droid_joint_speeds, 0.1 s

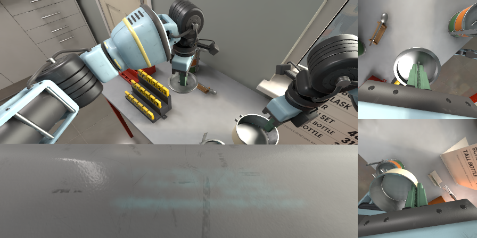R joints 93 65 -81 138 -90 94 51, 301 -259 254, 1 0 -100, 37 -93 1, 3. L joints 86 2 -70 69 -110 103 -45, 503 -16 233, 0 0 -100, -95 30 0, 4. Torso joints 511. Base. Camera 91 0 622, 54 0 -84, 0 -100 0

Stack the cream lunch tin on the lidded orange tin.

[-0.01, 0.00, 0.00, 0.01, -0.01, 0.00, 0.01, 1.00, 0.01, 0.00, 0.00, -0.01, 0.00, 0.00, -0.01, 1.00, -0.001, 0.000, 0.000, 0.00]
